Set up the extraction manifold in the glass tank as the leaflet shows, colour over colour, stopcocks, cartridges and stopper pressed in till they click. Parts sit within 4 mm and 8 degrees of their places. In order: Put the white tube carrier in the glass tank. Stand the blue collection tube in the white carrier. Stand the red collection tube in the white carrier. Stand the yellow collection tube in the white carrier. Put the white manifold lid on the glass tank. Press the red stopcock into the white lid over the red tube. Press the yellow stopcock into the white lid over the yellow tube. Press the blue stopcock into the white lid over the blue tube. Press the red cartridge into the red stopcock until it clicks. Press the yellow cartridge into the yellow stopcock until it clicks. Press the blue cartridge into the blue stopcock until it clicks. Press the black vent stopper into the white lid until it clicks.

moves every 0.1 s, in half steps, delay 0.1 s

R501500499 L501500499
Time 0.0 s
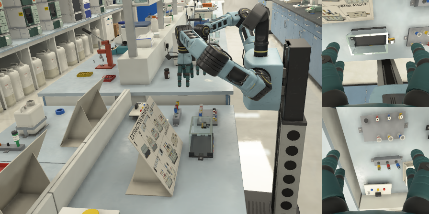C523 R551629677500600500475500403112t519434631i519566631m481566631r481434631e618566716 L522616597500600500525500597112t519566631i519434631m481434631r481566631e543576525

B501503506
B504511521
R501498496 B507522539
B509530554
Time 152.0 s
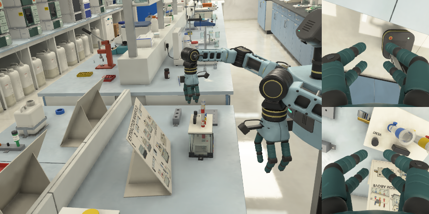C523 R528641603499600498518498402024t519480631i519520631m481520631r481480631e597604636 L565622426500600500489500599030t519523631i519477631m481477631r481523631e627597393

R515396495500500506500t500482500i500518500m500518500r500482500
R530400487499500510500
R555410477497500521500t500489500
R579420468496500529500i500505500r500495500
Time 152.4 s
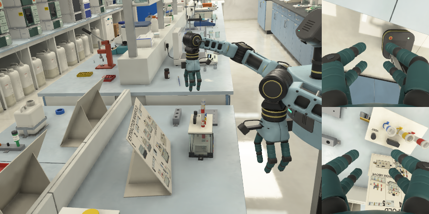C523 R530624602496600497518498402055t519464631i519535631m481535631r481465631e596598635 L565622426500600500489500599030t519523631i519477631m481477631r481523631e627597393

R593436462496500534500
R595448462496500534500
R579464468496502529500
R558476477496500520500
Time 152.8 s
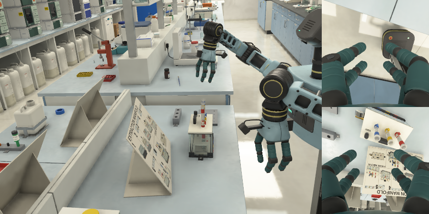C523 R544613596476597496518500402060t519462631i519538631m481538631r481462631e605601639 L565622426500600500489500599030t519523631i519477631m481477631r481523631e627597393

R533488487
hold
R505498497500500500500
hold
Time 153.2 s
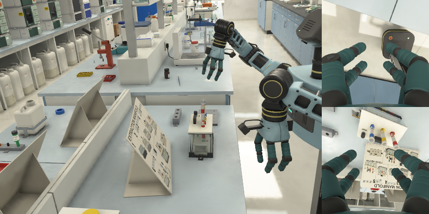C523 R550611594470595494518500402060t519462631i519538631m481538631r481462631e609604641 L565622426500600500489500599030t519523631i519477631m481477631r481523631e627596393

hold
R503500500
hold
hold
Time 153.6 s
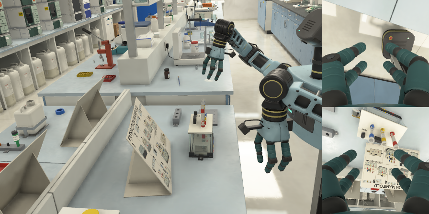C523 R550611594470595495518500402060t519462631i519538631m481538631r481462631e609603641 L565622426500600500489500599030t519523631i519477631m481477631r481523631e627597393

hold
hold
hold
hold
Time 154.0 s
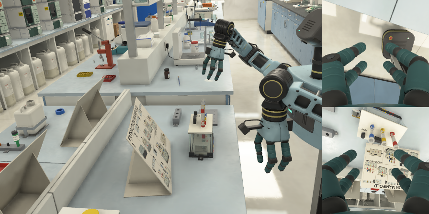C523 R550611594470595495518500402060t519462631i519538631m481538631r481462631e609603641 L565622426500600500489500599030t519523631i519477631m481477631r481523631e627597393

done
